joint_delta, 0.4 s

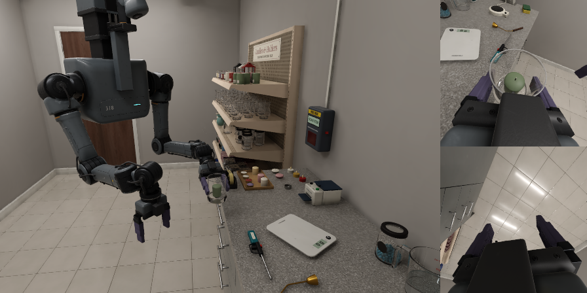R joints 15 -7 3 92 -27 -108 25, 503 -185 64, 0 0 -100, 0 -100 0, 94. L joints -7 -2 1 109 -33 -42 6, 534 116 111, 76 -41 -51, -47 -88 0, 79. Torso joints 626. Base. Camera 1154 -617 598, -61 74 -30, 77 64 0

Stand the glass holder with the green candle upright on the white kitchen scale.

R497500501503500499499500 L497499499503501500500487 B564463499
